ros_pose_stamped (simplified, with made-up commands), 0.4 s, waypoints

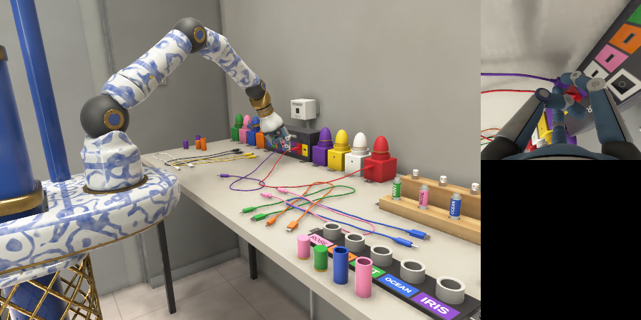R 692 142 53, 39 -3 -92, 92 1 39, 20, tips 0 28 102, 13 1 144, -13 1 145. Base. Camera -71 -895 360, 47 84 -26, 86 -50 -7
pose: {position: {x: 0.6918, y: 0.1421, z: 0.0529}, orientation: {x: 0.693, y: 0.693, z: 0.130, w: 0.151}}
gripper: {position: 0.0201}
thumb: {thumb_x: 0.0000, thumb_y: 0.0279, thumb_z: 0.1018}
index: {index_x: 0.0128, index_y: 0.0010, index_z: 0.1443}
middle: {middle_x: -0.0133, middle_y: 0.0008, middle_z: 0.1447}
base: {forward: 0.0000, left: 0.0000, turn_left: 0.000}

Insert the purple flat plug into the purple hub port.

pose: {position: {x: 0.6963, y: 0.1426, z: 0.0529}, orientation: {x: 0.693, y: 0.692, z: 0.133, w: 0.152}}
gripper: {position: 0.0055}
thumb: {thumb_x: 0.0000, thumb_y: 0.0275, thumb_z: 0.1019}
index: {index_x: -0.0058, index_y: 0.0001, index_z: 0.1353}
middle: {middle_x: 0.0052, middle_y: -0.0005, middle_z: 0.1354}
base: {forward: 0.0001, left: 0.0000, turn_left: 0.000}
